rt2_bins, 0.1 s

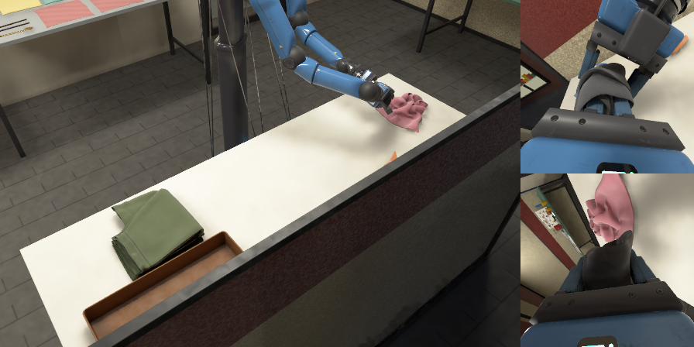R 617 -50 163, 27 78 -56, -43 -42 -80, 68. L 603 -58 174, 86 -45 -23, -48 -60 -64, 17. Base. Camera 699 -1733 1246, -26 67 -69, 93 36 0

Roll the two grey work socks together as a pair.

0 128 128 128 128 128 128 41 128 128 128 128 128 128 209 128 128 128
